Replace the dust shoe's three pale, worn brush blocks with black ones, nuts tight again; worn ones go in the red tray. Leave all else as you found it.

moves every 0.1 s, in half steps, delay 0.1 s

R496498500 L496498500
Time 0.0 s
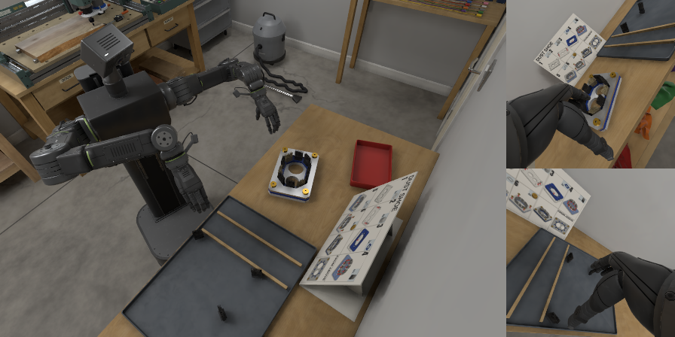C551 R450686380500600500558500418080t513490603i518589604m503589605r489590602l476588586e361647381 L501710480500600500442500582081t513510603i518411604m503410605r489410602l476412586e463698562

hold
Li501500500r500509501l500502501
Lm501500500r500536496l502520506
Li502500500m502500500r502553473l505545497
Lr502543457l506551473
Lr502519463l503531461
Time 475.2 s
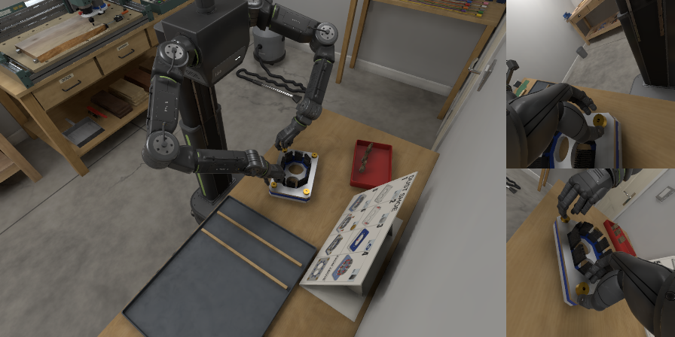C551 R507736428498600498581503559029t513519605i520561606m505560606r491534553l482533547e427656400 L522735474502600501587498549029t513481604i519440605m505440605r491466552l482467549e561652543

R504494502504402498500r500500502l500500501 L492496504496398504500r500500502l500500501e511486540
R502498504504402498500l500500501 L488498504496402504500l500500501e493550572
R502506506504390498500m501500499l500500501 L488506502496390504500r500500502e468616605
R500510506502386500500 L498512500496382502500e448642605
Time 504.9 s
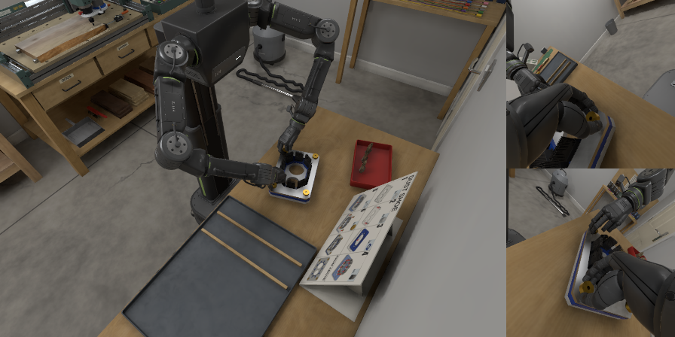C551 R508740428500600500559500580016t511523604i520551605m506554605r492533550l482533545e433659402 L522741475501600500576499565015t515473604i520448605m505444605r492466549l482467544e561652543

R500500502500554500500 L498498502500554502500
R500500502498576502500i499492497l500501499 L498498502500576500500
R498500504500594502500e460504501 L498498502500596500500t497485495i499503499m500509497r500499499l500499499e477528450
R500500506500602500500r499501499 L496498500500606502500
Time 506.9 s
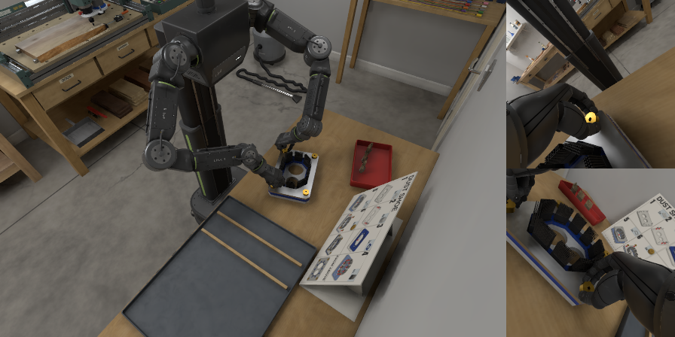C551 R508740429500600500599500484015t514524604i520550605m506554605r491536547l482535543e418670407 L522741475500600500591500459015t512474604i520449604m505444605r492464547l482465543e552658524

Rt501509498i499496499m500495498 Lt499491498i500501500m500505498
R498498504t500501500i500499500m500499500 L496496502500498500500t500499500i500501500m500501500
R498492504500494500500t500499500i500501500m500501500 L496490502500492500500t500501500i500499500m500499500
R498486504500488500500t500499500i500501500m500501500 L496484502500486500500t500501500i500498500m500498500
R498478502500474500500t501498500i500502500m500502500 L498478502500474498500t499501500i500497500m500498500
R498474502500458500500t500497500i500502500m500502500 L498474502500458498500t499501499i500497500m500497500e523480532
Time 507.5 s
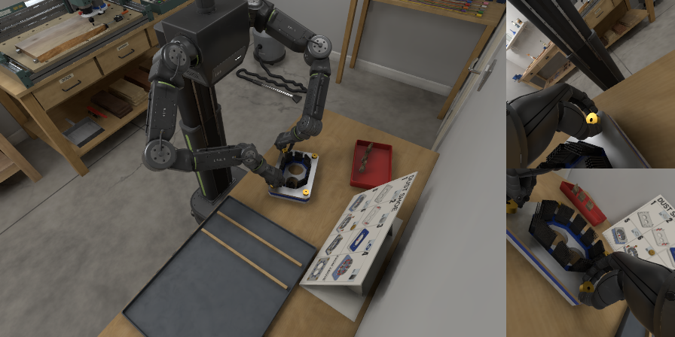C551 R508739429500600500599500487019t513522605i521552606m506556606r491536547l482535543e418669407 L522740475500600500593500463020t512477605i520447604m505442606r492464547l482465543e553657525

R498476502500432502500t500496500i500507500m500504500r500499502l500499502 L498476502498432500500t499503499i500497500m500497500e531480551
R498480502500408502500t499497500m500503499r500498505l500499503 L498480502498408500500t500504500i500497501m500498500r500501502l500501501e535480569
R498484496500394500500i499505500r500500504 L500486502498392500500i500497501r500501503l500501504e536480581
R500486492500390498500r500500503l501499504 L500490502498384502500t501502500i500497500r500503504e531478577
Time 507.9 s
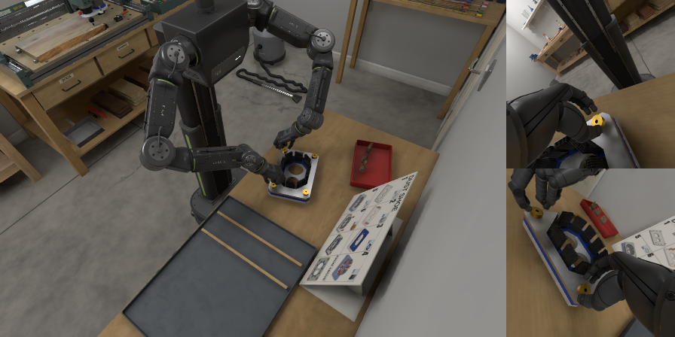C551 R507737429498600500597502524028t513519605i521559606m506560605r492534550l482534545e422659402 L522736474501600500600499498027t512480604i520443605m505439606r492465548l482466543e558653534

R502488490502394498500 L498492502498386502500t501501500i500498500m500501500r500501505e527468565
R504490494502410496500r500500502l500499503 L496494502498404504500l500501504e519468540
R502492502504426496500 L496496502498424502500i500499500r500499503
R500496504504440498500r500500502 L496498500498440502500r500500502l501501502
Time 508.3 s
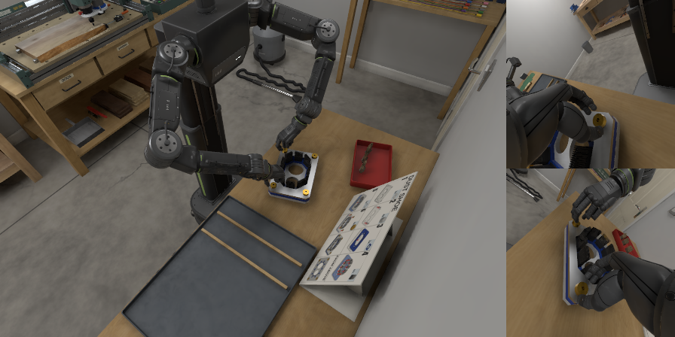C551 R507735428499600499572502570029t513518605i520560606m506560605r492534553l482532549e429656400 L522735474501600500585499552029t512481604i520441605m505440606r492466553l482467548e562648542

R500498504502448498500 L498500500498448500500r500500502l501500501
R500500502502452500500 L498500502498452500500e501450470
R500500502500450500500r500500501 L494500504500452502500
R498504502500436500500 L490502504500438504500
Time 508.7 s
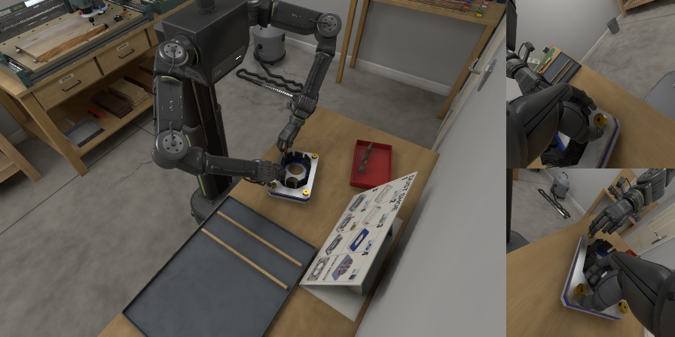C551 R507735428500600500549500587029t513518605i520560606m506560605r492534554l482532550e434658401 L522736474502600500567499574029t512482604i520440605m505440606r492466555l482467550e563641539

R500508504500420500500r500499501 L490506504500420504500
R500512504500418500500e578510519 L502512504498412500500
R500516506500438500500e566508517 L514518502496430496500
R500522502e546504513 L516522502
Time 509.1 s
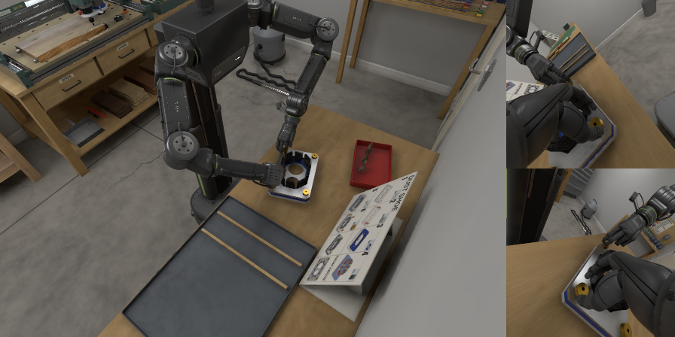C551 R507737428500600500512500599029t513518605i520560606m506560605r492534556l482532550e443660403 L520737474499600501535499594029t512482604i520440605m505440606r492466555l482467550e560660555

R498522500e526508510 L508522500
R498518498t500504500i500495500m500496500 L502518500t500496500i500503500m500505499
Rt500505500i500494500m500495500 L498512500500496498500t500495500i500504500m500506499
R498504502t500505500i500494500 L498506500t500495500i500504500m500505500
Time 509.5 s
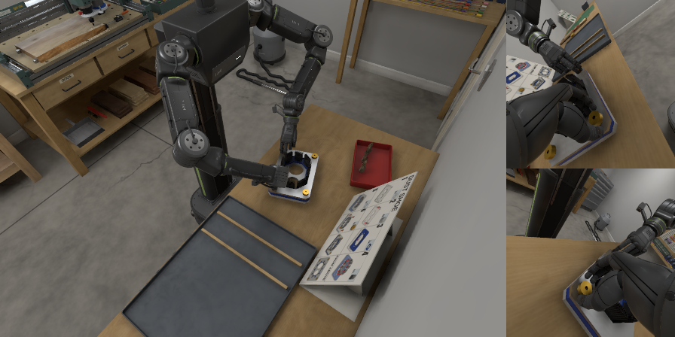C551 R508740428500600501502499600025t513520605i520557606m506558605r492533556l482532550e446661405 L522740474500600500523500597025t513480604i520442605m505443605r492466555l482467550e558664557

Rt500505500i500494500m500495500 Lt500496500i500504500m500499500
R498498504498504500500t500499500i500494500m500495500 L500500502500504500500t500496500i500504500
R498498504498516500500t500502499i500498499m500499500 L498500502500518500500t500499500i499500500m500502500
R500500502500532500500t500510497i499496498m500498498r500500499 L498500502500534500500t501494498i499503499m500506499r500500499l500500499
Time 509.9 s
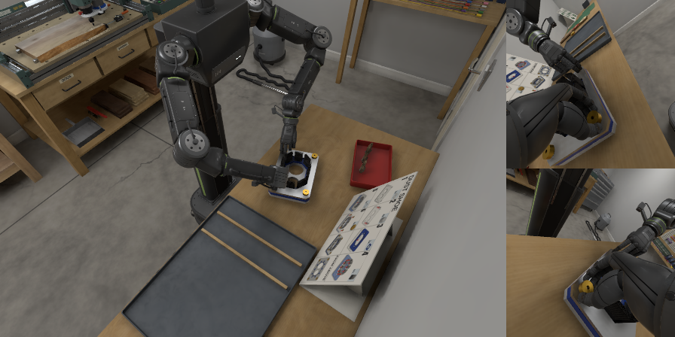C551 R507740428500600500503500600019t513521605i520552606m506554606r492533556l482532550e445660404 L522741474500600500523500597020t513476605i520445605m505442605r492466555l482467550e558664557

R500500502500550500500t501517495i499495497m499496497r500500497l501501498 L496500502500552500500t501490497i499505498m500507498r500500497l500500498e527420429
R500500502500562500500t502519494i499493497m499494497 L494500502500564502500
R498498502500566500500t502517495r500500497l501501498 L500500502500566500500t500489497i500505499m500506498r500500498l501500498e511358354
R498496502500558500500m500494498l501500498 L508498500500554496500t501487496m500506498r500500498l501500498e504414408
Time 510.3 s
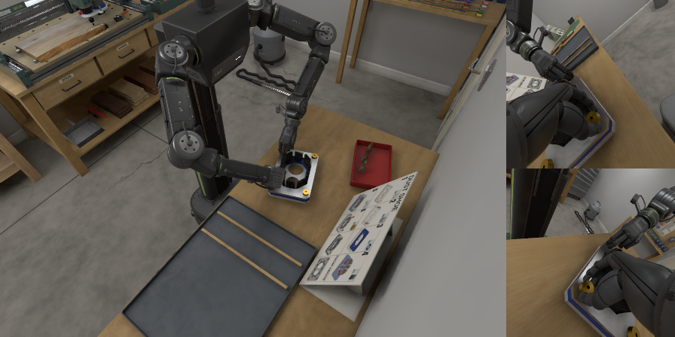C551 R508741428499600499527501596017t513523604i520552605m505554604r492534553l482533548e439660403 L520741474500600500549500587017t512476604i519448604m505445605r492466553l482467548e562650544

R498496504502546498500i498493498r500500498l500500498 L512498500500542496500t502485496m500507498r500500498e500480476
R498498504500536498500r500500498l500500498 L508496502500536498500t500484495i499504499m500508497r500500498l500500498e498528522
R500498504500532500500 L502496504500534502500i499506498r500500498l500500498e497546534
R500498504500530500500t504516495m500492497r500500498l500500498 L500498504500534502500t498486495r500500498
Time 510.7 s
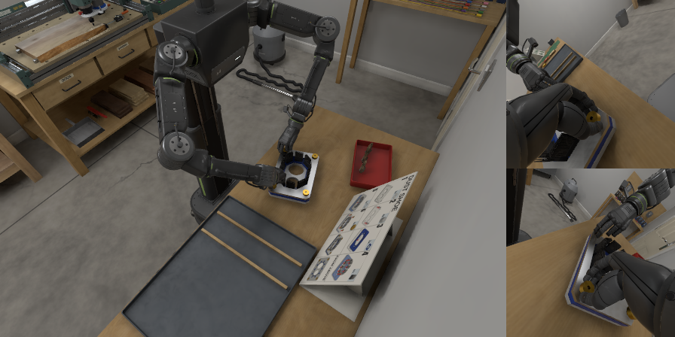C551 R507741428500600500551500586016t511524604i520552605m505554605r492533550l482533545e434659402 L522741474502600500568499573016t515474604i520446605m505445605r492466551l483467546e562649541

R500498504500530500500 L498498504500532502500t497486495r500500498l500499498
R500498502500532500500 L496498502500534502500
R500500502500546500500m499493497r500501499l500501499 L496498502500548500500
R498500502498568502500 L498498502500568500500t499485495i499504499r500499499l500499499
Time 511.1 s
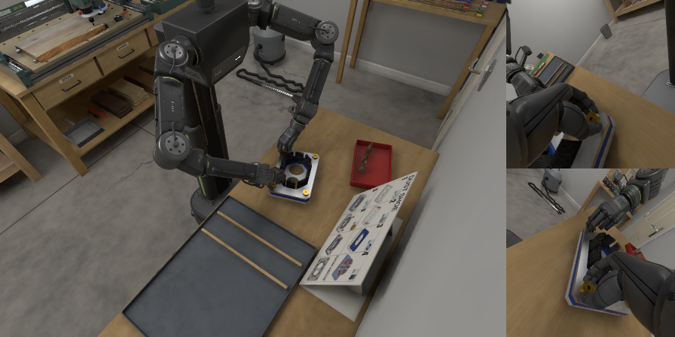C551 R507741428500600500564500577016t511524604i520552605m506554605r492533549l482533544e431658401 L522741474501600500580499560016t513475604i520448604m505445605r492466548l482466544e560654543

R498500504500586502500e468492497 L498498502500588500500
R500500506500596500500t505514496i499492498r500501499l500501499e452524509 L498498502500600502500
R500500506502602500500 L498498502500606502500
R502500504500608500500 L496498502500610502500r499499499l500499500e466504413
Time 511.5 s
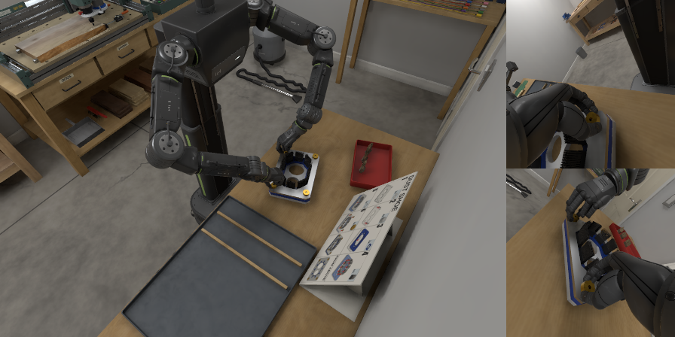C551 R507741429499600500590501543015t511526604i520552605m506556606r492535548l482535543e424659402 L522741475501600500598499520016t513475604i520448604m505445605r492465548l482466543e557659537

R502500502498606500500 L496496502500604500500
R500498500498586498500t506513496m499490496r499501499 L496496502502584500500
R500498500498562498500 L496496502502558500500
hold
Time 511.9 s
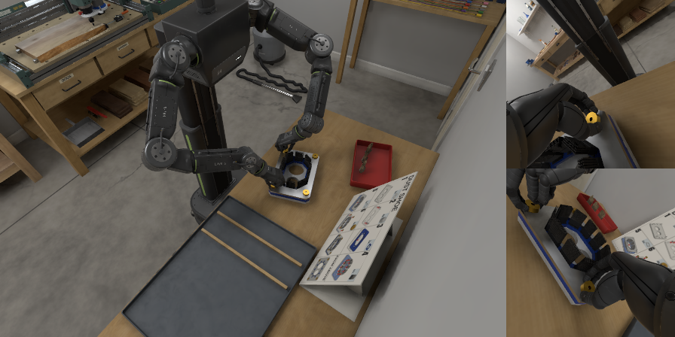C551 R508741429499600501600501494016t513525604i520551605m505555605r491535547l482535542e418669407 L522741474500600499595500469016t514475604i520448604m505445605r491465547l482465543e553658526

L498498502500516498500
Le496496486
R498498502498502500500
Lt497485495r500499500
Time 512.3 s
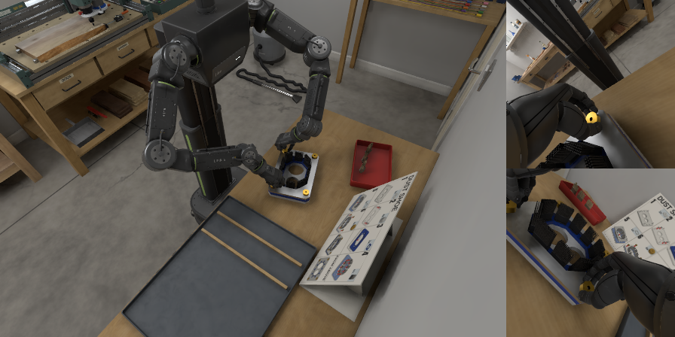C551 R508741429500600501599500484015t515525604i520551605m505554605r491536547l481535542e418670408 L522741474500600500591500459016t514475604i520448605m505445605r491465547l482465543e552658524

L498498502500500500500
Rt501514495
hold
hold
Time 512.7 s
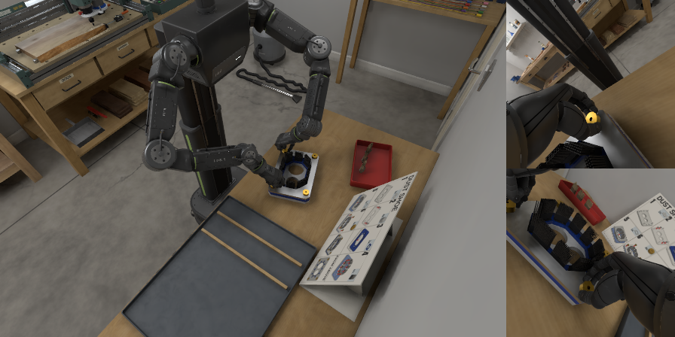C551 R508740429500600500599500483015t514525604i520552605m505554605r491536547l481535542e418670408 L522741474500600500591500459016t513475604i520448604m505445605r491464547l482465543e552658524

L496498502
Rt500508498i499495498m500495498 Lt499491497i500502499m500505498
Rt500501500i500499500m500499500 Lt500498500i500501500m500501500
R498496502500498500500t500499500i500501500m500501500 L496494502500496500500t500501500i500499500m500499500
R498490502500492500500t500499500i500501500m500501500 L498488502500492500500t500501500i500498500m500498500
R498484502500484500500t500498500i500502500m500502500 L498482502500482500500t499501500i500497500m500497500
R498476502500470500500t500498500i500502500m500502500 L500476502500470500500t499501499i500497500m500497500
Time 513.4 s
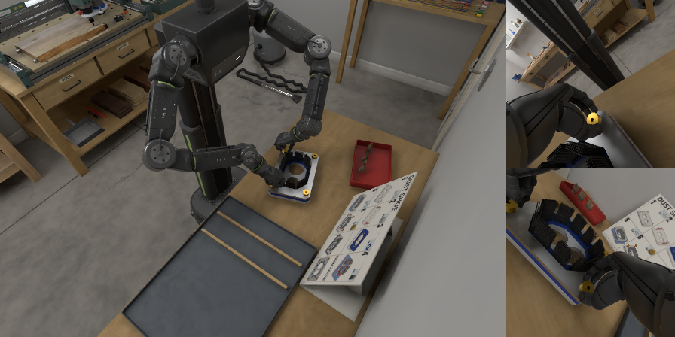C551 R508740429500600500599500487020t514523604i520554606m505557605r491536547l481535542e418669407 L522740474500600500593500463021t513478605i520446604m505443605r491464547l482465543e553657525

R498474504500450500500t500497500i500504500m500504500 L500476504500450500500t499502499i500497500m500497500
R498478504500424500500i500506500m500502500r500500501l500500501 L500478502500424500500e531486557
R498482502500404500500t499498501r500498505l501498504 L500482502500402500500t500502501i500497501r500500503l500500502e535480571
R500486494500392500500i500502500r500499504l500499503 L500486500500390500500r500501504l500502504e533480575
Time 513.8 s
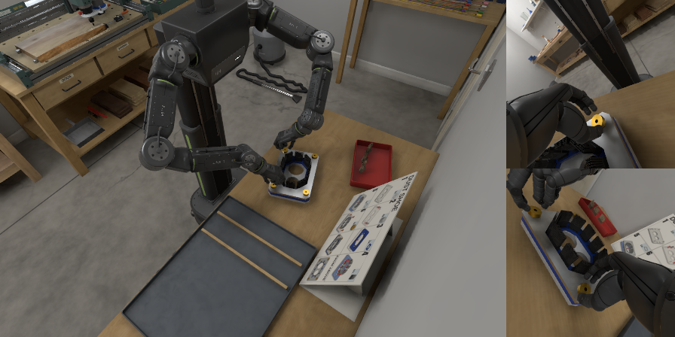C551 R507737429499600500598501521027t514520604i520560606m505560605r491535548l482535544e421662403 L522737474501600500600499495026t513480604i520443605m505440605r491464548l482465543e557655532

R502488490500390500500t499499500r501498503l501499505 L500490500498384500500i500498501r500502506l501502505e531472573
R504488490502396498500r500500504 L498492502498390502500i500499500l500501503e525470558
R504488498504410496500m500501500r500500504l501499503 L498496502496406502500r500500502e521460538
R502492502504424496500l500499502 L498498502496424502500r500500502l500500501
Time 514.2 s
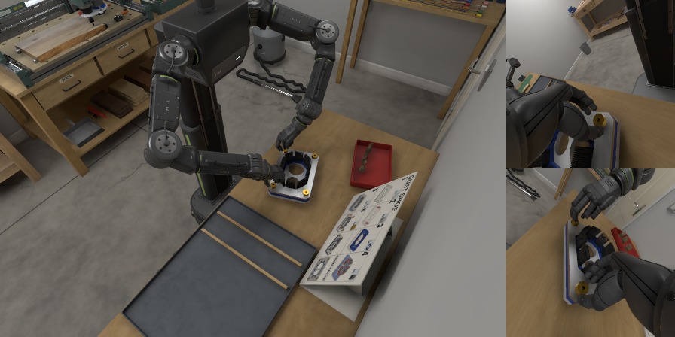C551 R507736427498600499572502569028t513519604i520560606m505560605r492534554l482533549e428656400 L522736474501600501586498551028t513481605i520441605m505440605r491466553l482466548e561650542

R502496504504436498500 L498500502498436502500
R500500502502442498500r500500501 L498500502498442502500l500500501e506450482
R500500502500440500500 L492500504500442502500e504492512
R500504502500430500500 L490504504500430504500t500501500
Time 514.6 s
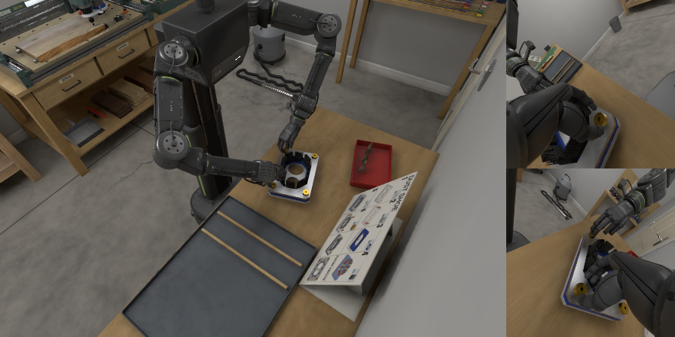C551 R507736427500600500546500589029t513519604i520560606m505561605r492534555l482532550e434658401 L522736474501600500564499576028t513481605i520440605m505440605r492466555l481466549e563643541

R500508504500418500500e572508515 L492506502498416502500l501500501
R500512504500420500500e576506517 L502512502496414500500
R500518504500442500500 L512518502496434496500e463608577
R500522502 L512522502l500501500e473568545
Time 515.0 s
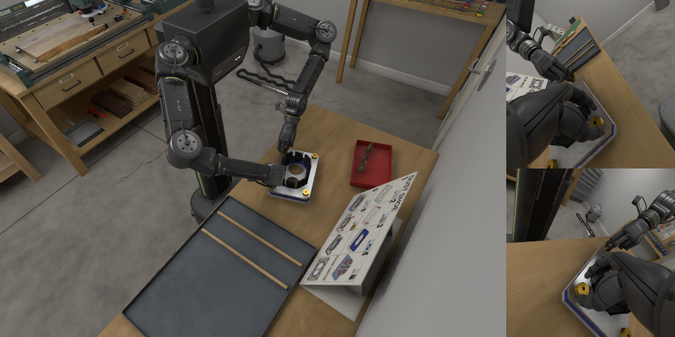C551 R508737428500600500507500600029t513519604i520560606m505561605r492534555l482532550e443659403 L521738474499600501530500596029t513482605i520440605m505440605r492466555l482466550e559661556

R498520500 L506522500
R496516500t500504500i500494500m500495500 L502518500t500494500i500505500m500505500
R498510502i500493500 L500510500t500493500
Rt500504500i500493500m500495500 L498504500i500505500m500505500
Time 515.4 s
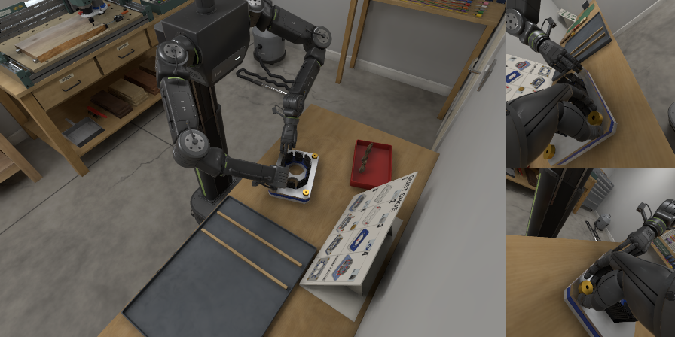C551 R507740428500600500502500600022t513522604i520556606m505557605r492534555l482532550e446661405 L522741474500600500522500597021t513478605i520444605m505443605r492466555l482467550e557666558

Rt500504500i500493499m500495499 Lt500494500i500505500m500501500
R498498502498504500500t499499500i499498499m500495500 L498500502500504500500t500494498i499503499m500502499
R498498502500518500500t500502499i499497499m500499499 L498500502500518500500t501488496i499505498m500505498r500500498l500500499
R498500500500532500500t500509498i499494499m500497499r500500499l500500499 L498500502500532500500t502483494i498508497m500509497l501500498
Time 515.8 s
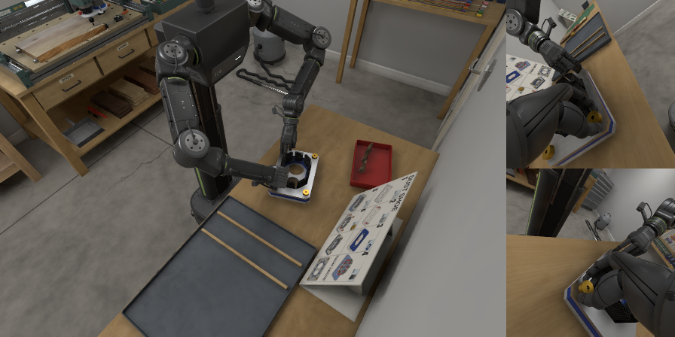C551 R507741428500600500504500600020t513521604i520553606m505554606r492534555l482532550e445661404 L522741474500600500525500597018t513475605i520445605m505444605r492466555l482467549e558665557

R500500500500546500500t501513497i499493498m500496498r500500497l501500498 L498500502500548500500r500500498
R500498502500554500500i499493498m500495498 L496500502500556500500t501484495r500500498l501499498
R500498502500558500500t501513497i498492498m500493498r500500498l501501498e460490489 L496500502500560502500m500508497r500500498l501500498
R500498502500558498500t502514496i498491497m500493497r500500498l501500498 L502498504502558500500r500500498l500500498e510390388
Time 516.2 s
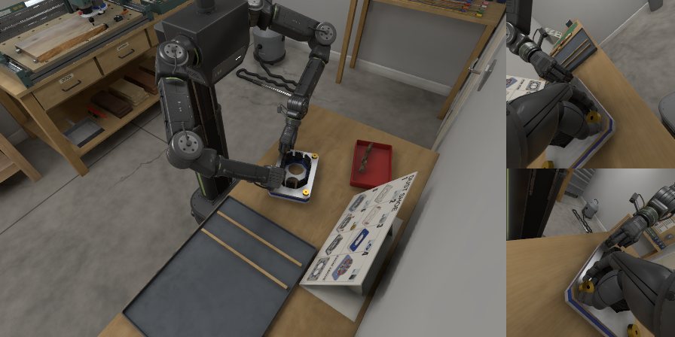C551 R508741428499600500529501596017t513523604i521551606m505554605r492534553l483533548e439660403 L521741474500600500550501586017t512475604i519447605m505445605r492466552l483467547e561654547

R498498502500554498500r500500498l500500498 L506498502502552498500e501438426
R498498502500550498500t502516495r500500498l500500498 L508498500500546496500r500500498l500500498
R500498502500546500500t502517495m499492497r500500498l500500498 L504498502500546498500
R500498504500546500500t503515495i498491497r500500498 L502500504500548500500
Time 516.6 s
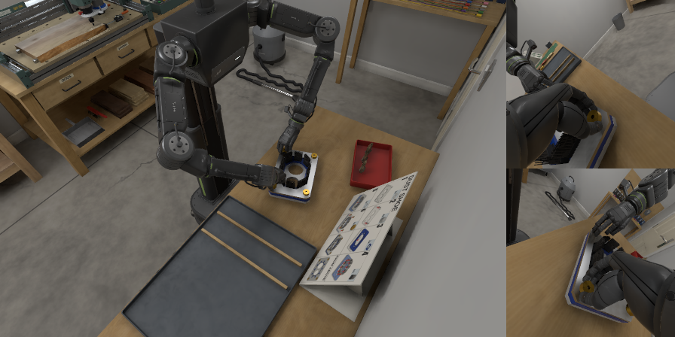C551 R507741428500600500555500584016t511524604i520551606m506555605r492534550l482533545e434658402 L522741474501600500571499570017t515474604i520445605m505445605r492466550l482467545e561648540

R500500502500556500500r500501498l500501498 L502500504500558502500t498485495i499509498r500499498l500499499
R500500502498574500500t505515495 L500500504500576502500
R500500502500588502500e468490495 L500498504500590502500e479538468
R500500506500596502500e452524509 L500498504500600502500
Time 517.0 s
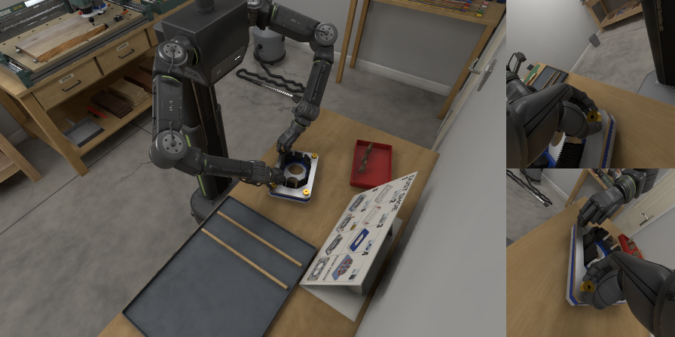C551 R507741428500600499580501560016t512526604i520552606m506555606r492535548l482534543e430656400 L522741474501600500591499541016t513474604i520445605m505444605r492465548l482466544e559655540

R500502506502602500500t504513496i498489496r500501499l500501499 L500500502500606502500
R500502504500608500500 L500500502500610500500
R500500502498606500500 L500498504500606500500e464500417
R500498500498588498500i499491497m500489495r499501499 L500498504500586500500
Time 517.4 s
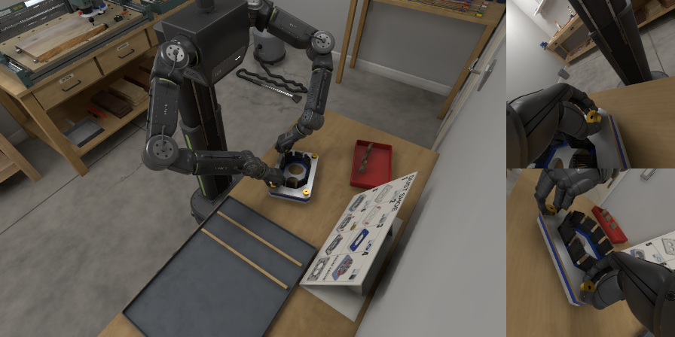C551 R508741429498600501599501511015t512525604i520551605m505555605r492535547l482535543e421665404 L522741474500600500599500485016t512474604i520446605m505444605r492465548l482466544e555658529

R500498500498564498500 L500498504500560500500
L500498504500534500500
hold
Rm500491496
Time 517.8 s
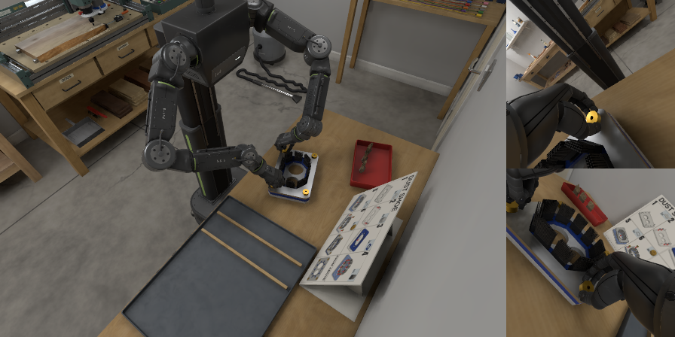C551 R508741428500600501599500484015t514525604i521551605m505554605r491536547l482535542e418670407 L522741474500600500592500460016t512474604i520446605m505444605r492465548l482466544e552657523

R498498502498502500500 Lt502485495m500510496r500499499l500499499
hold
Rt500515496
hold
hold
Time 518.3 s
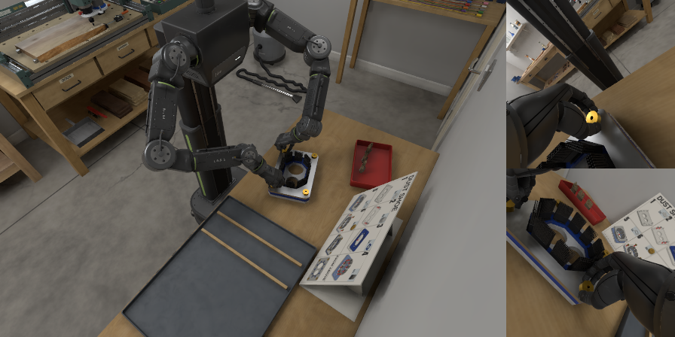C551 R508741428500600500599500484016t514524604i521551605m506554605r491536547l482535542e418670408 L522741474500600500591500459016t512474604i520447605m505444605r492464547l482465543e552657523

Le498516508
Le496530518
Le492546526
Rt500508498i499495499m499495499 Lt502491498i499504499m500505498e492540524
Rt500501500i500499500m500499500 L500498504500498498500t500499500i500501500m500501500
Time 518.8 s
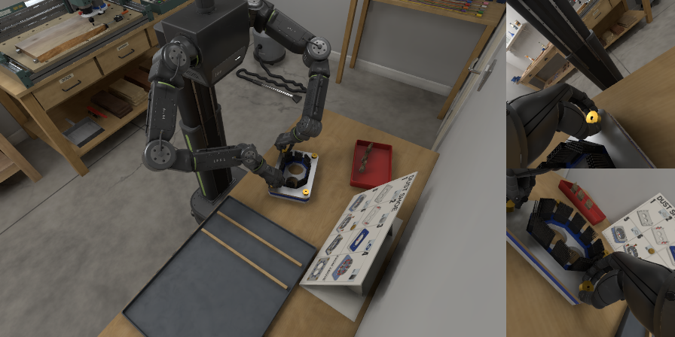C551 R508741428500600500599500483016t514524604i521551605m506554605r491536547l482535542e418670408 L522741474500600500591500459017t512475604i520447605m505445605r492464547l482465543e551662526

R498496502500498500500t500499500i500501500m500501500 L500496504500496498500t500501500i500499500m500499500
R498490502500492500500t500498500i500501500m500501500 L500490502500490498500t500501500i500498500m500498500
R500484502500482500500i500502499m500502499 L500482502500482500500t500501500i500497500m500498500
R500476502498468500500t500497500i500502499m500502499 L500476502500468500500t500502500i500497500m500498500
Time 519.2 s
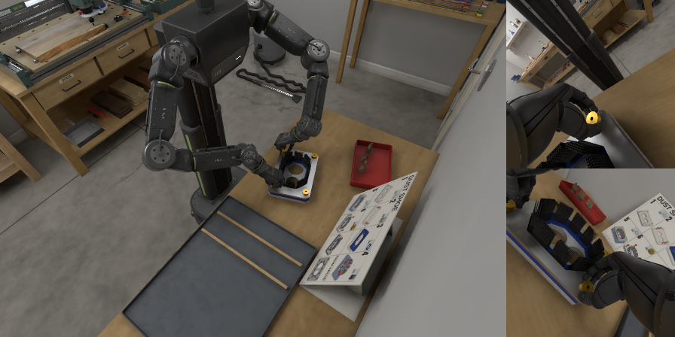C551 R508740428500600500599500485020t514522604i522554606m505556606r491536547l482535542e418669407 L522740474501600500592500462021t512477605i520445605m505442605r492464547l482465543e552663528

R500474502500448500500t500496500i499507500m500504500r500500501l500500501 L498474502500448500500t500505500i500496500m500496500r500501502l500500501e525488544
R498478504500422500500t499497500i499506500m500503500r500498505l500498504 L498478502498422500500t501504500m500497500r500502505l500502505e529492565
R498482502502402500500i499504500r500499504l500499503e547418459 L496482502498400500500m500499500r500501505l500501504e532490581
R498486496500394500500l501499505 L496488502498388502500i500499500m500501500l501502503e530492587
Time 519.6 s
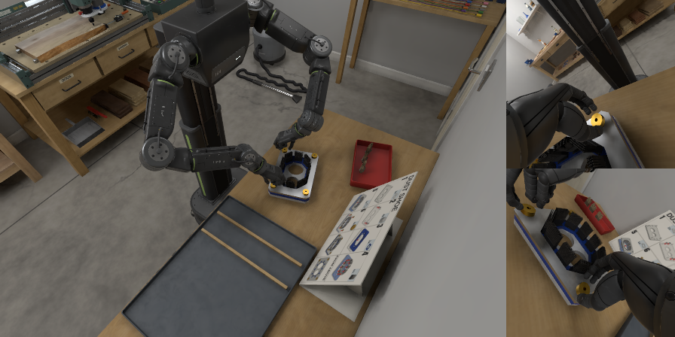C551 R507737429499600500599501515028t514519604i521560605m505560605r491535550l481534545e421661403 L522737474501600500599499489029t512481605i520441605m505439606r492466551l482466546e556661536

R500488492500392498500r501498503 L496490502498386502500r500500502l501501502
R502490492500388498500r501498503l501499503 L496494502498382502500r500500502l501501502
R502492498502378498500 L496498504498376500500l500500502
R502496504504370498500r500500501l500500501 L492502504498368502500r500500502e498526586
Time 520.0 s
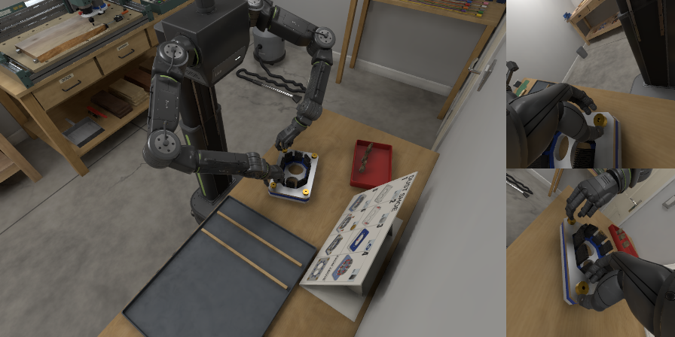C551 R507736427498600498575503567029t513519604i520560605m505560605r492533554l482533549e429656400 L522736474502600501587498548029t512481605i520440605m505440605r492466554l482468549e560659548

R502502506506362498500r500501501 L492506502496362504500e468576599
R502510508506374500500 L494510500492374504500l500500501
R502518506504410500500r500501501 L500518500492408502500
R500522506 L504522500
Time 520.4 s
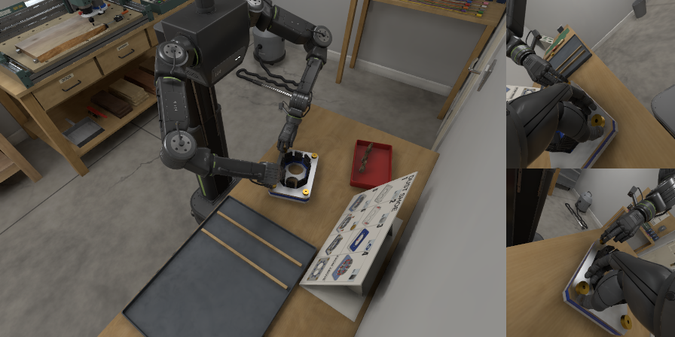C551 R507737427500600499516501599029t513519604i520560605m505560605r492534555l482533550e442660403 L521737474500600502538498593029t512481605i520440605m505440605r492466555l482468550e555670562

R498522504 L502522500
R498516502t499504500i500496500m500496500 L500518500498492498500t500495500i500505500m500505500
Rt499505500i500495500 L498510500t500494500i500506500
Rt500505500i500495500m500495500 L498504500t500494500i500506500m500506500
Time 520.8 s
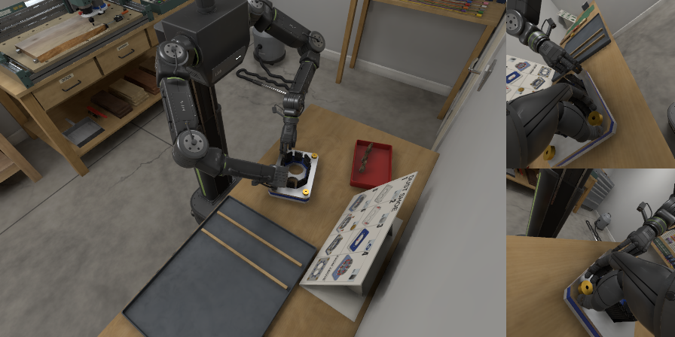C551 R507740428500600500501500600025t513521604i520558605m505558605r492534555l482533550e445662405 L521741474500600500523500597024t512479605i520443606m505442606r492466555l482468550e552674564

Rt500504500i500495500m500495500 Lt500495500i500506500m500501500
R498500502500506500500t500499500i500495500m500498500 L498500502500504500500t501495499i499503499m500503499
R498500502500518500500m500501500 L498500502500518500500t501489496i499505498m500506497r500500498l500499498
R500500502500538500500t501507498i499498499m500497499e476492490 L498502502502538500500t502483494i498508497m499509496l501500498
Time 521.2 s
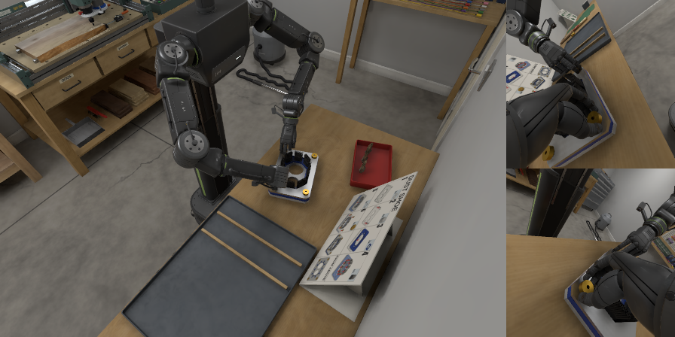C551 R507741428500600500503500600020t512522605i521553606m505555605r492534555l482533550e445662405 L521741474500600500523500597019t512476605i520446606m505444606r492466555l482468550e552674563

R500500502500566500500t501514496i499496498m500494498r499500498l500500498 L498500502502568500500r500500497l501500498
R500500502500588500500t501516496i498494498m500492498 L500500502502590500500m500509497l501500498
R498498502500604500500t501511497i499495498m500495498r500500498l501500498 L504500502500604498500r500500498
R498498502500610498500r500500498l501501498 L504498500500610500500r500500498l500500498
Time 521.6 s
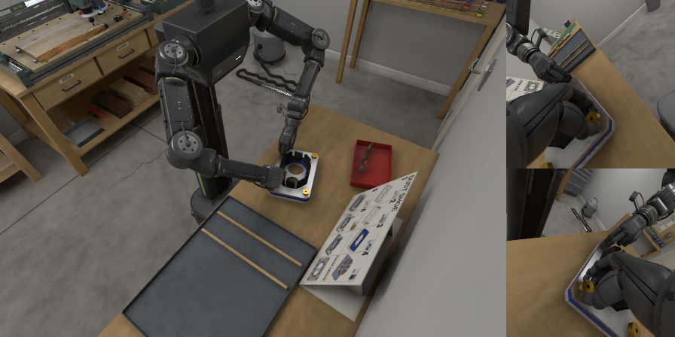C551 R508741428499600499536501593017t513524604i520553605m506554605r491534553l482533548e437660402 L521741474500600501556499583016t513475604i519447605m505445605r492466552l483467547e558664554

R498498502500610498500t501512497i499494498m499494497r500500498 L502498502498612502500
R500500504500610498500t502513496i498492498m499492497r500500498l500500498e452482491 L500498502500614504500t499485495r500500498l500500498
R502500506502608498500t503513496m498490496r500500498l500500498e444514505 L500498502500614504500
R504500506502608498500t503511497i498491497r500500498 L500498500500614502500i499508498r499500498l500499498
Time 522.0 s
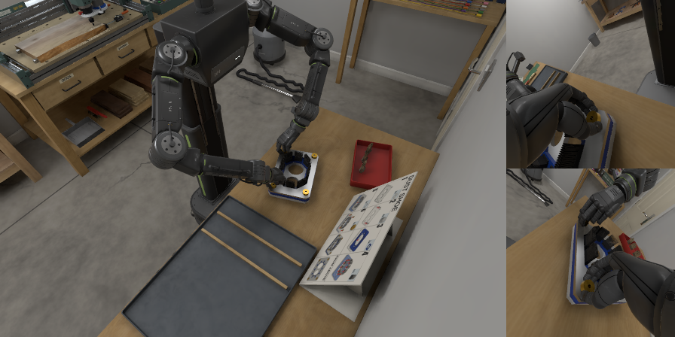C551 R507741428499600499581502558016t511527604i520554605m507557606r492534551l482534546e427658401 L522741474501600500592499538016t513474604i519447605m505445605r492466550l482467545e557663543

R504500504502610500500r500500498l500500498 L500498500500614502500
R504500502500608500500r500501498 L498498502500610502500e470490407
R502498500498592498500t504513496i499493498l500501499 L498498502500588500500r500499499l500499499e474480412
R502498500496566498500 L498498504500564500500e483472432
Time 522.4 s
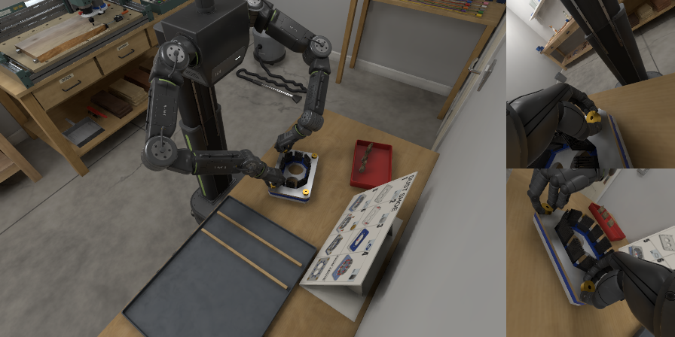C551 R508741429498600501600501506016t511525604i520552604m505555605r492534549l482534544e419667406 L522741474500600500598500480016t513475604i520447605m505445605r491466548l482466544e553663530

R500498500496540498500
Rr500501499l500501499
Rt501512496i499495498m500492497 Lt499484495i499506498r500499499
Rt500509498i499496499m500494498
